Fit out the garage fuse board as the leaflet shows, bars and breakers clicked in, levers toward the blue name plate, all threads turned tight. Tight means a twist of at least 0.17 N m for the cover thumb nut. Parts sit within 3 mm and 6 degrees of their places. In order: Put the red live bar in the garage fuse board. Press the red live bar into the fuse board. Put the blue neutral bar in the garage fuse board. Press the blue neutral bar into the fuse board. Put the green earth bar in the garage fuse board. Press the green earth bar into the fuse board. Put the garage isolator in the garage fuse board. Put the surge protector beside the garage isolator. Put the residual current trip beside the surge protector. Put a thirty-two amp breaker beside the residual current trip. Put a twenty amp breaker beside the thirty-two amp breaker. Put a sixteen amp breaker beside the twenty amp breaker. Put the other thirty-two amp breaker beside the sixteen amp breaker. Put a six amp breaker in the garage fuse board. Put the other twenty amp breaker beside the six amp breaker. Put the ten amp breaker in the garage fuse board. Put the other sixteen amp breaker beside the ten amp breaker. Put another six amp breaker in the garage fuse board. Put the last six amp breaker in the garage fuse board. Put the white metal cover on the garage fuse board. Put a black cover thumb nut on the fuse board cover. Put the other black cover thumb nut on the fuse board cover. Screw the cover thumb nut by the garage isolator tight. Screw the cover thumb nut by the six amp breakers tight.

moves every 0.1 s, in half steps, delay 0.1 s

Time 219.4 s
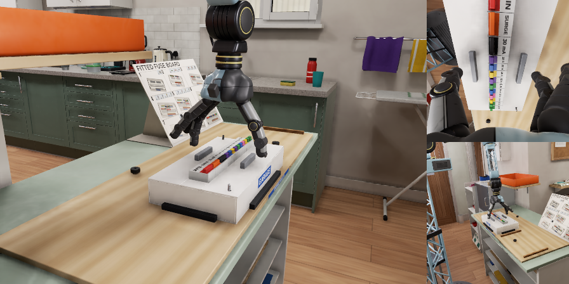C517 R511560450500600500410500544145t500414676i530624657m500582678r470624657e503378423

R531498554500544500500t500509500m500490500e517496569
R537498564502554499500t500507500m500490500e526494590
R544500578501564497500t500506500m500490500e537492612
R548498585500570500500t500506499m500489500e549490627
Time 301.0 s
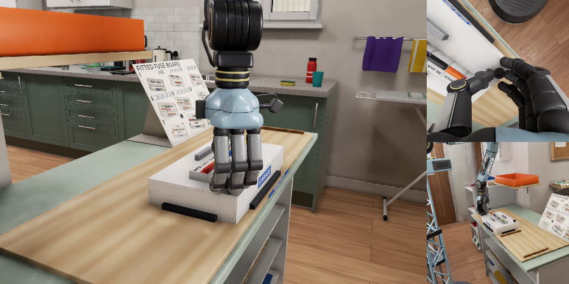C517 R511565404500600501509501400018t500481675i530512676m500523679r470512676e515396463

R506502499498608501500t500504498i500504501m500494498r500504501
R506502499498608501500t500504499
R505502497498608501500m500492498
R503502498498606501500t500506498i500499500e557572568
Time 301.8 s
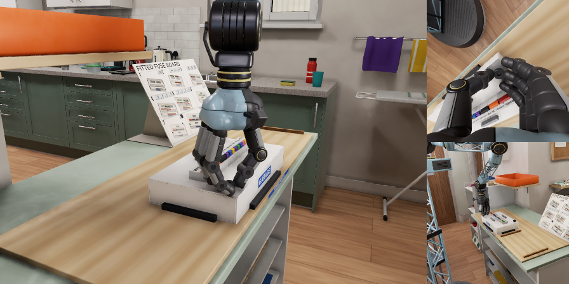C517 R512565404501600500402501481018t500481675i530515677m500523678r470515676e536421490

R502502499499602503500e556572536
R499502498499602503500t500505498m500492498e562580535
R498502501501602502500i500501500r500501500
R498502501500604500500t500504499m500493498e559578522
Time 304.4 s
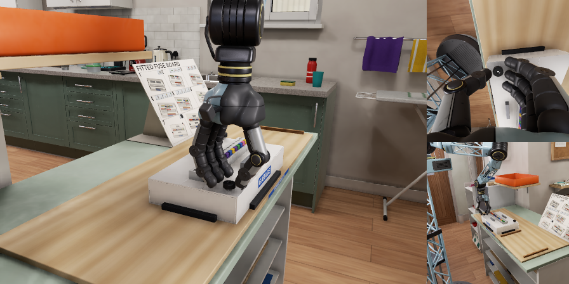C517 R511562404500600500408500539027t500475676i530523678m500525679r470523678e539424492

R500498500501400497500
R500498500501400497500e449432456
R500500500499398498500i500501500m500499499r500501500
R499500498500396500500e452440445
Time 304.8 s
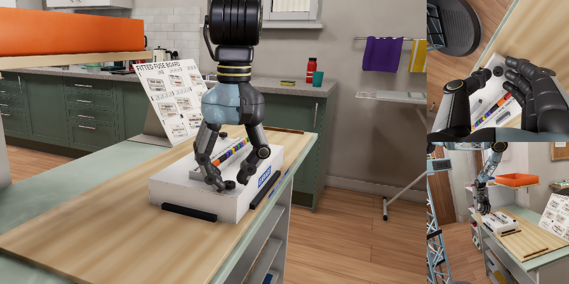C517 R511562404500600500405500469027t500474676i530523678m500525678r470523678e529411484

R500498500500394500500
R502498499502394499500e453440435
R500498500501394497500
R500498500501392497500
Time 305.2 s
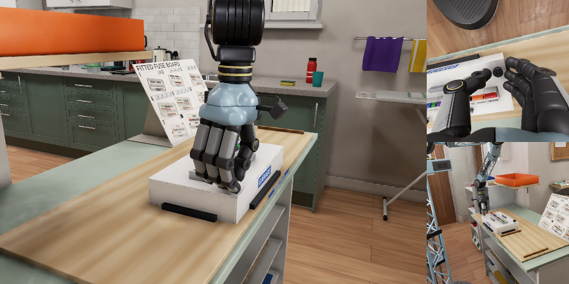C517 R511562404500600500450500413026t500474676i530524678m500524678r470524678e520399471

R499500498502390499500e454444415
R499498498502388499500
R500498500502386499500
R500498500499384498500
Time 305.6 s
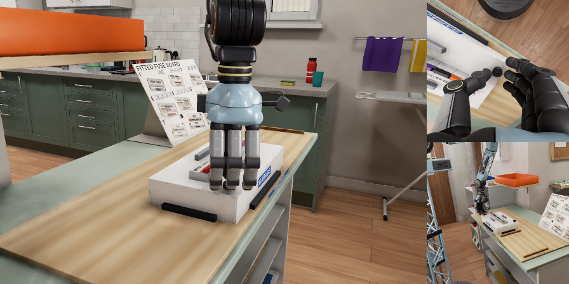C517 R511562404500600500526500403026t500474676i530524678m500524678r470524678e511388452

R502500499499384498500
R500500500502384499500
R500500500502384499500
R500498500502384499500
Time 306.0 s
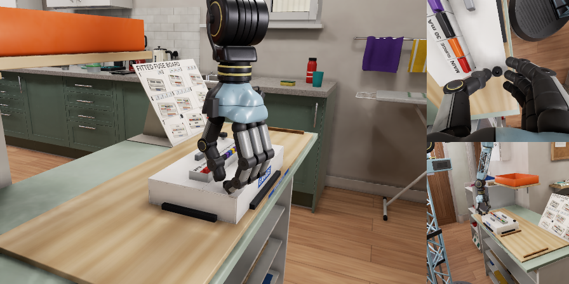C517 R511562404500600500588500453026t500474676i530524678m500524678r470524678e505380432

R500500500502390499500
R501500502502408499500e492492449
R498500501500434500500
R499498503500466500500
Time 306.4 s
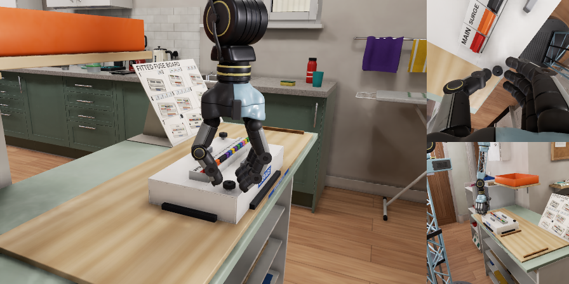C517 R511562404501600500599499516026t500474676i530524678m500524678r470524678e503378421

hold
R502500499
hold
Rt500501500
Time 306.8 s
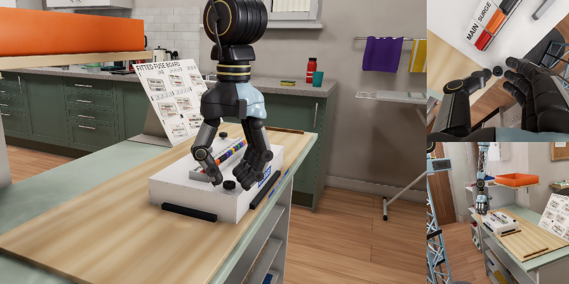C517 R511562404500600500598500521026t500474676i530524678m500524678r470524678e503378420

R500504500t500504500i500497500m500497500r500497500
R499510498t500505500i500496500m500496500r500496500
R499514498i500496500
R497512499t500501499i500501500m500501500r500501500
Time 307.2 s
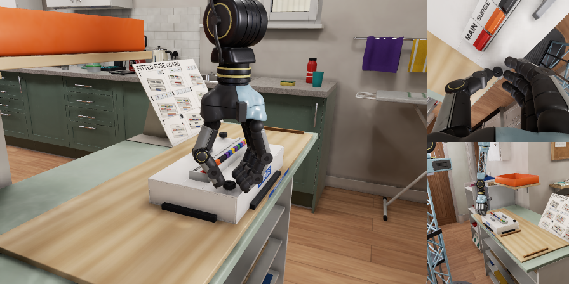C517 R511564404500600500598500521020t500478676i530521678m500521678r470521678e502380420

R498508501500514500500t500504499i500499500m500499500r500499500
R501506502500536500500t500505498m500498499
R501504502500566500500t500506498i500497499m500496499r500497499
R502502503500594500500t500506498m500495499
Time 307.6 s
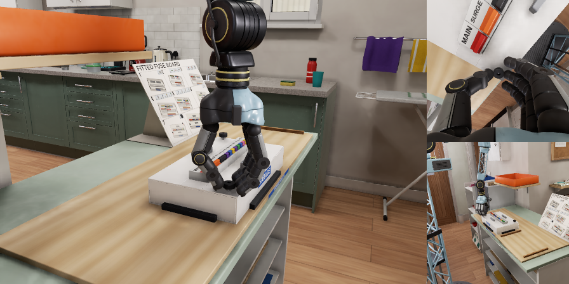C517 R511565404500600500600500498019t500479675i530520678m500522678r470520677e503381424

R502502503500612500500t500506498i500498499m500495499r500498499
R504502502500618500500t500507498i500498500m500494499
R504502502500618500500t500508498i500498500r500498500
R505502504498618501500t500508497m500494498
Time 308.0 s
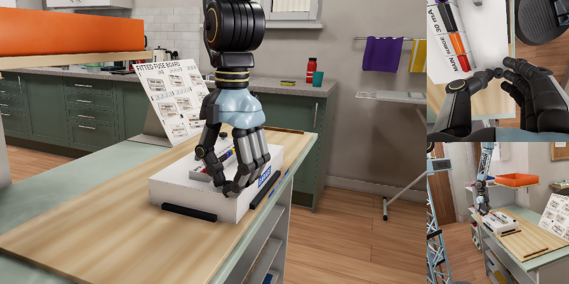C517 R511565404501600501569500428019t500480675i530517677m500522678r470518677e507386444

R505502504498616501500t500509497i500498499m500493498r500498500
R506502501498614501500t500510496i500498499m500492497r500498499
R506502501500612500500i500498499m500491497r500498499
R506502499500610500500t500511496m500490497r500498499e554570594
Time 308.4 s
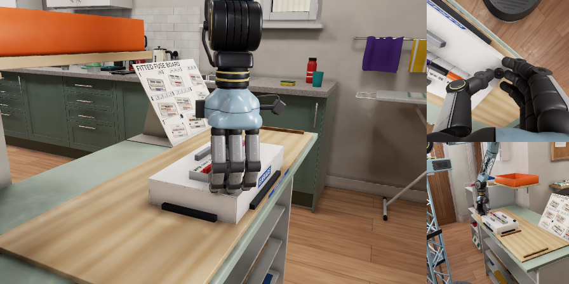C517 R511565404501600500498500400018t500481675i530516676m500522678r470516676e516397465

R506502499498610501500i500498500
R506502499499608503500t500512496m500489497r500498500
R503502498499606503500i500498500e556570571
R502504496500606500500t500512496i500498500m500486496r500498500
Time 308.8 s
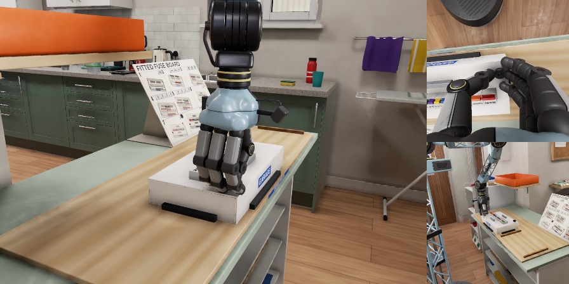C517 R511565404500600500431500428018t500482675i530514676m500523678r470514676e527410481

R502504496498604501500t500511496e558572558
R501504497498602501500t500509497i500500499m500489497r500500501
R501504497501602502500t500507498i500502500m500490497r500502500e556574545
R501504497501604502500t500505499i500503501m500491498r500502501
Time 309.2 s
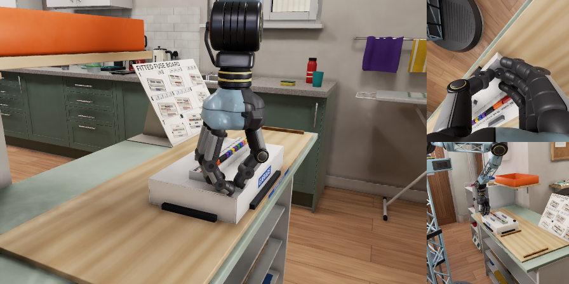C517 R512565404500600500400500491018t500482675i530513675m500523678r470513676e538424491

R499504498501604502500t500504499r500503501e559580534
R499504498498602501500i500502501m500492498
R498504501500602500500t500503499e560580524
R498504501501602502500t500502499i500502500m500493498r500502500
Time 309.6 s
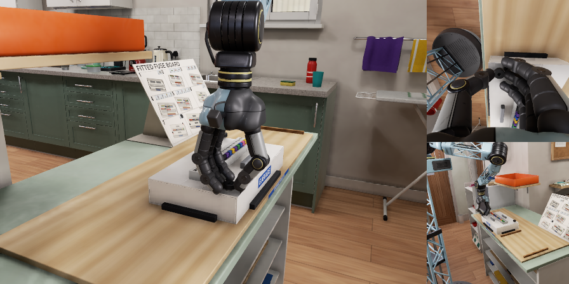C517 R512565403501600500418501558019t500481675i530516677m500523678r470516677e549438497

R498504501501596502500e558576513
R498504501501586502500t500504499m500492497
R499504503501580502500t500507498i500499500m500491497r500499500e530542503
R498504501501572502500t500510497i500497500m500490497r500497499e504508500
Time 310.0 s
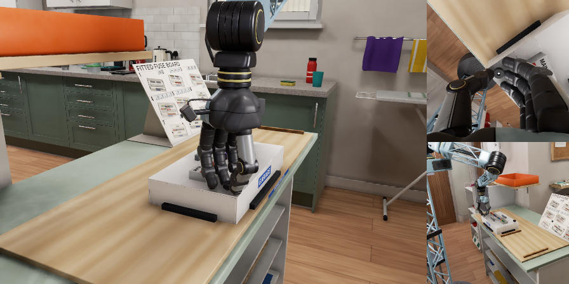C517 R511565403500600500467500594019t500480676i530517677m500522678r470517677e558450499

R499504503501562502500t500511496i500497499m500490497r500496499e496498498
R498504504500540500500r500498499
Rt500509497
Rt500507497i500501500m500490497r500501500
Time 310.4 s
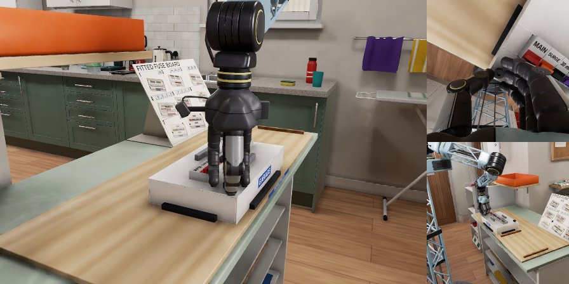C517 R511565403500600499496501600018t500481675i530514676m500522678r470514676e559451499

Rt500507498i500501501
hold
R500502504t500504499m500495499
R500496504503498501500t500501500i500499499m500499500r500499500
R499492506502488499500t500500499i500500499m500501500r500501500
R499488506502468499500t500500499
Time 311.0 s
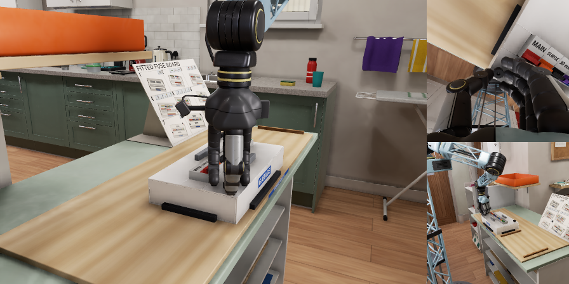C517 R511564403500600500493500600021t500478676i530514676m500522678r470515676e558449499

R499488503500446500500t500500499i500502500m500502500r500502500
R501492502500422500500i500502500r500502500e457438491
R500496500500406500500t500497500i500504500m500503500r500503500e451432486
R500498500501398497500i500504500m500502500r500504500
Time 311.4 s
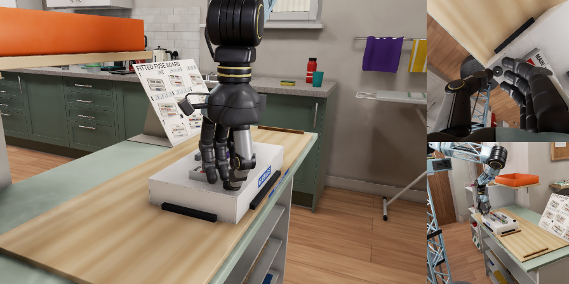C517 R511563404500600500447500585023t500478675i530517676m500524678r470517676e550438498

R500498500501398497500t500496500i500505501m500501500r500505501e443428472
R500500500499398498500i500505502m500499500r500504502
R500500500499398498500r500504502
R500498500500400500500e449430463
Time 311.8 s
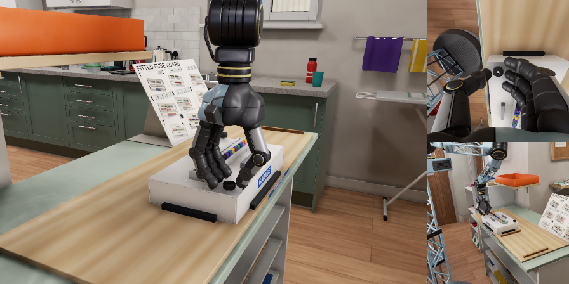C517 R511563404500600500404500529027t500474675i530522677m500525678r470522678e538423491

R499498498502400499500e451438460
R500498500501398497500i500501500
R500498500501396497500
R499500498499396498500e452434445
